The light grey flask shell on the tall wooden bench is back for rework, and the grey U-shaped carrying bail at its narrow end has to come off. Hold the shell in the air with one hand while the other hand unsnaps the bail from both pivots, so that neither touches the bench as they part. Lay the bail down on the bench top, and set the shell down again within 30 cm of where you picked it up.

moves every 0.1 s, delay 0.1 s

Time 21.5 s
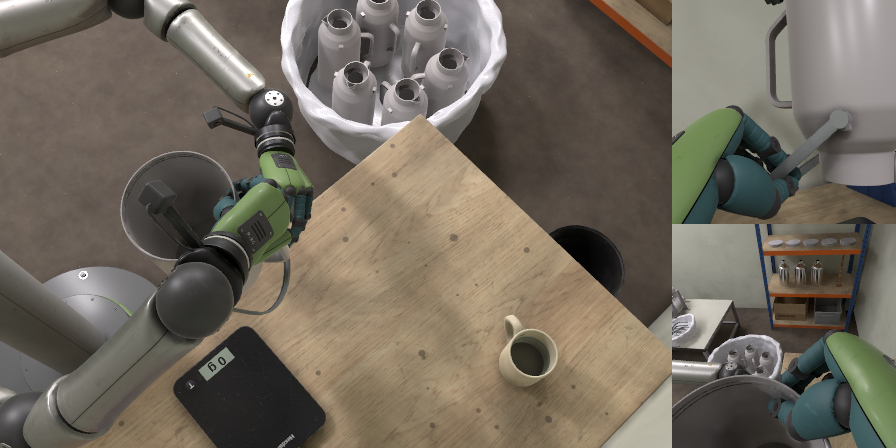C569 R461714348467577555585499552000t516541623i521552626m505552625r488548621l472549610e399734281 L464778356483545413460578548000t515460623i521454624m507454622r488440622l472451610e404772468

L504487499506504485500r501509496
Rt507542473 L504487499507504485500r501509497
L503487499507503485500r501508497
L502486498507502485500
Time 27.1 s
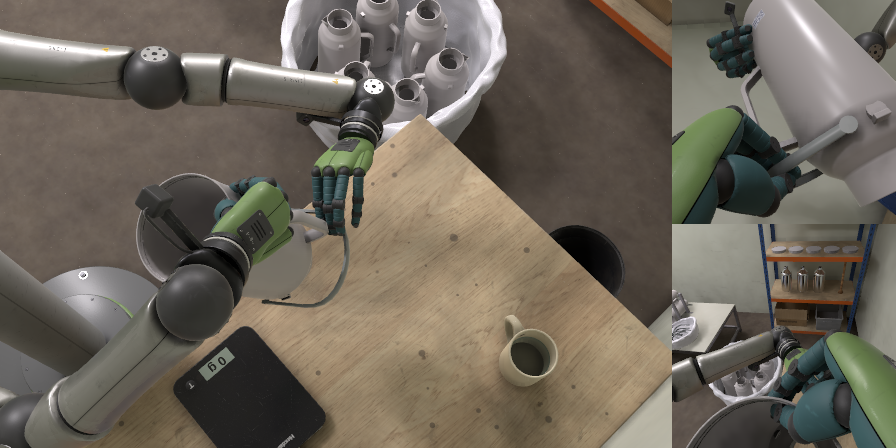C569 R461714349469577556584496554000t512538624i521547624m508554625r486558622l471552610e399736281 L487761354491540409536587535000t514456622i521451625m504454623r488436621l472451610e423755414

L492496503497495500500r500503499
L491496502497495500500i496532479
L493495501498494499500m502510494
L495494503498494499500
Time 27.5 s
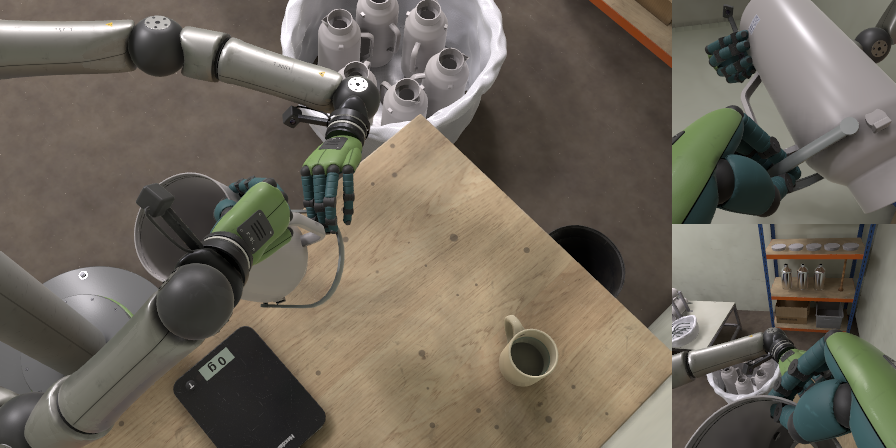C569 R461714349468577555584497554000t512538624i521547624m507554625r486557621l471551610e400735281 L484761354497538408535587535000t514456622i521452625m504454623r487436621l472451610e421763434

Rt516543472i498480489m498486493r502491495l499496498 L495494504497495500500
Rt514542473i497475486r501497499l502498499 L496495503497496500500r500502500
L498495503498497500500t508463477
R500499500499500501500m504490494 L501494504499498500500t507469483i496528483m502508495r500501500
